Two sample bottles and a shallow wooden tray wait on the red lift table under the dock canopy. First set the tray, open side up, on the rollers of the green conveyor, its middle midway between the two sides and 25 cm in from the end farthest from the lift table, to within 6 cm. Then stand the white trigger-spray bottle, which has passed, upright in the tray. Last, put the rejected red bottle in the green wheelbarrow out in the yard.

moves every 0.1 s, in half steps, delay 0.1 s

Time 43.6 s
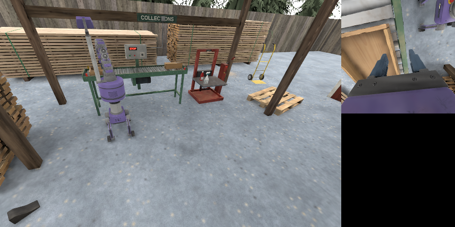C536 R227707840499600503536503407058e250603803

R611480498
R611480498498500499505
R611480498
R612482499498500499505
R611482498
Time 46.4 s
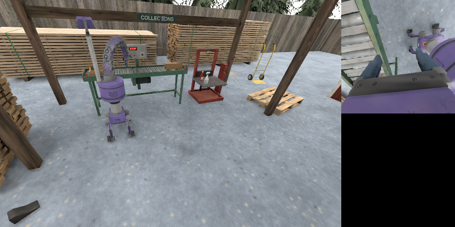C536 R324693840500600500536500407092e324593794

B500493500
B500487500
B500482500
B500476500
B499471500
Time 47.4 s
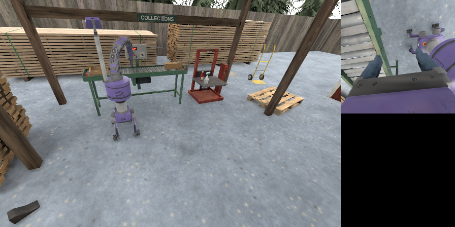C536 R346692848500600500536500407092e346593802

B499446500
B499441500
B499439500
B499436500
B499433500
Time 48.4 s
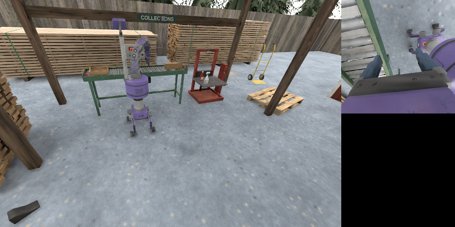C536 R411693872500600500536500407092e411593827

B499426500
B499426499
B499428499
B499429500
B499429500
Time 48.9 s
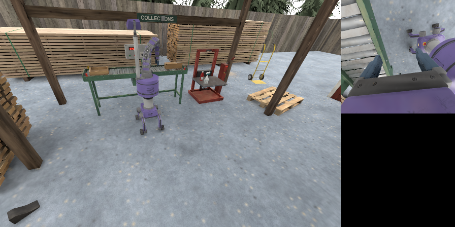C536 R449693887500600500536500407092e449593841

B499431500
B499433500
B500436500
B500439499
B499442499
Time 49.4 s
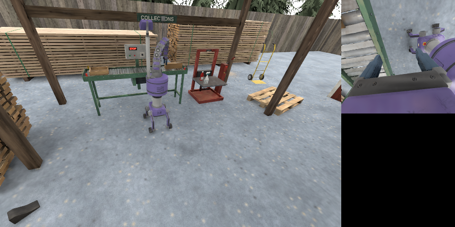C536 R484693900500600500536500407092e484593854

B499445500
B499448500
B499453500
B499457500
B500462500
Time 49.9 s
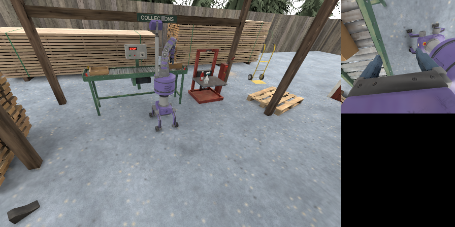C536 R512693911500600500536500407092e511593865

B500468500
B500472500
B499477500
B499482500
B500488499
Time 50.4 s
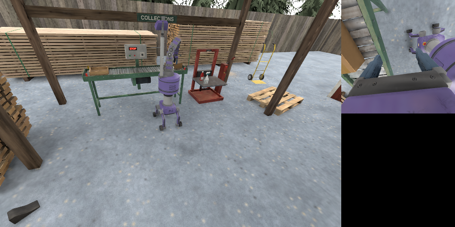C536 R528693917500600500536500407092e527592871

B500493499
hold
B500496501
B500491500
B500485500
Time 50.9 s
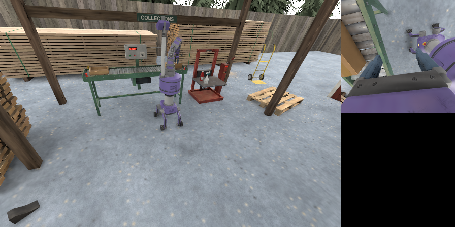C536 R531692918500600500536500407092e531592872

B500480500
B500474500
B500470499
B500466499
B500461500
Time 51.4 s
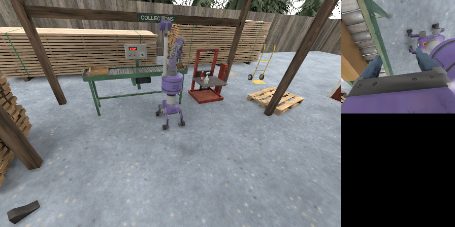C536 R541692921500600500536500407092e543593876

B500456500
B499452500
B499448499
B499444499
B500441499
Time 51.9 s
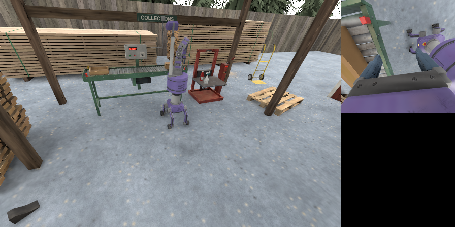C536 R566692931500600500536500407092e566593885

B500438500
B500435500
B499432499
B499431499
B499429499
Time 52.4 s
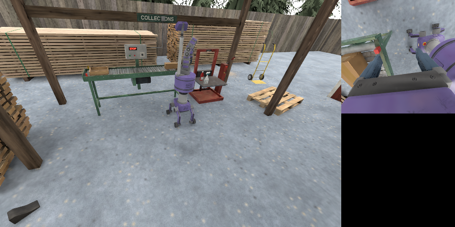C536 R599693943500600500535500406092e598593897

B500428499
B500427499
B499426499
B499426499
B500426500
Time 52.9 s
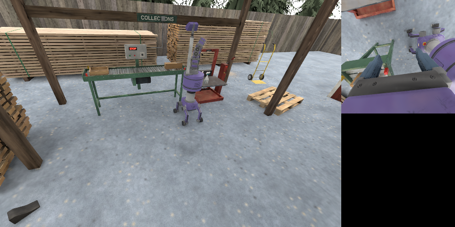C536 R636693957500600500535500406092e636593911

B500428500
B499428499
B499429499
B499431499
B500434499
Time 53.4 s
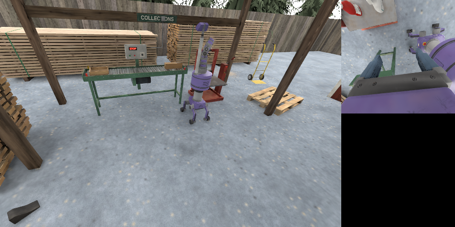C536 R674693971500600500535500406092e673593925

B500436499
B500439500
B499442500
B499446499
B499449499
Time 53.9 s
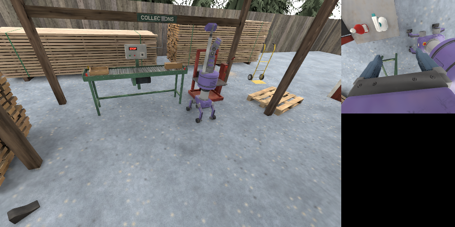C536 R707693983500600500535500406092e706593937

B500453499
B500457500
B500462500
B500467500
B500472500
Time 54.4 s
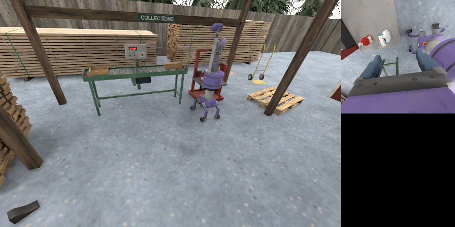C536 R731693991500600500534500406092e729592945

B500477500
B500482499
B500487499
B500493500
hold
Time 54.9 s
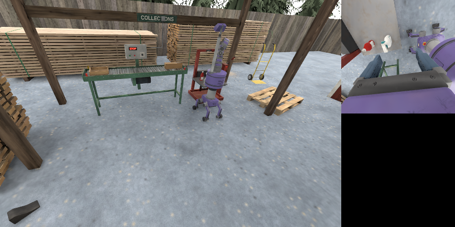C536 R742693995500600500534500406092e740592949

hold
hold
hold
hold
R491520505
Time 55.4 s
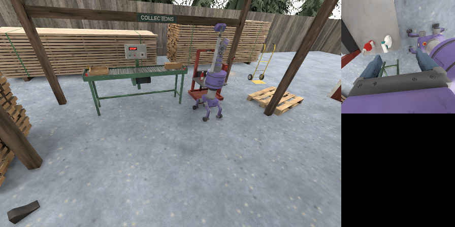C536 R742692995500600500534500406092e741592949

R477544513
R467566523
R462582526
R455590528
R455590528
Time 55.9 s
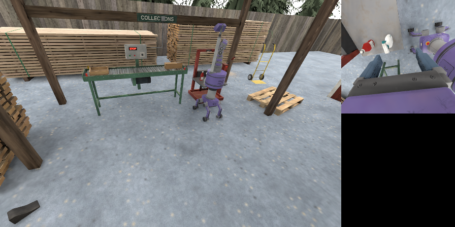C536 R736707999500600499534499406092e737601960

R455590528503502500500
R454592530
R454592530
R455592528
R455590528
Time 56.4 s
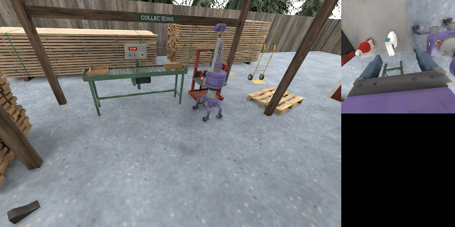C536 R724733999500600499534499406092e727620977

R458584525
R468562518
R479542511
R488518509
hold
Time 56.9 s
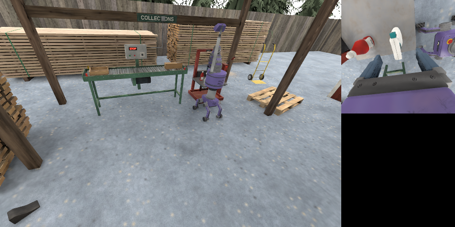C536 R715752999500600499534499406092e718637987

R500498497500502500500
hold
R498500499500500500495
R498514499
R500532497500500500495
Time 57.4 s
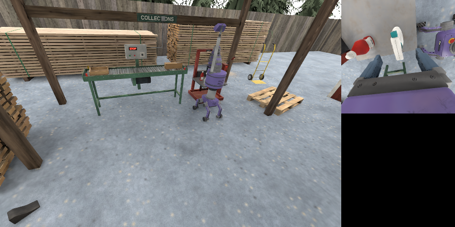C536 R713754999500600500533500406088e718638988

R501544498
R501548498501498498495
R500550497
R499550494500498500495
R500542497
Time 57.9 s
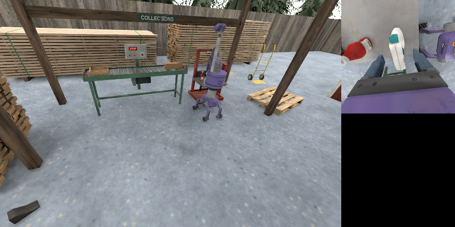C536 R714766999500600500534499406078e717649991

R500528500503500500495
R500514500
R501502498
R501496498500500500500
R500496497500500500495
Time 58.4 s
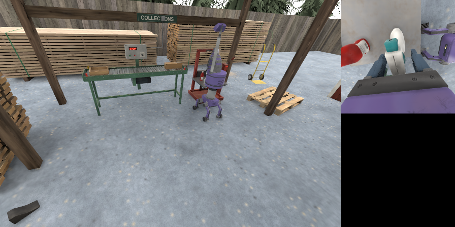C536 R714774999500600500534500406068e716656993

R498498499
R500498500500500500495
hold
R500496497500500500495
hold
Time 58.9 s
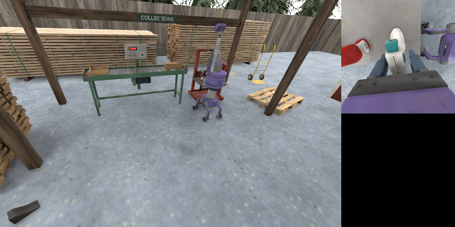C536 R714774999500600500534500406058e716656993

R498496499500500500495
hold
R498498499500500500495
hold
R501496498500500500495
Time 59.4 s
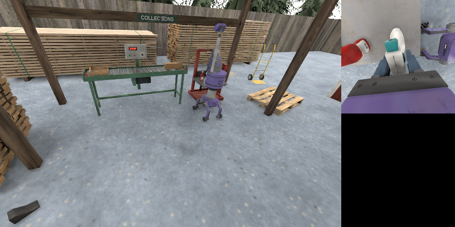C536 R714774999500600499534499406043e716656993

R501496498
R498498499501500498495
R498498499
R500496497500500500495
hold
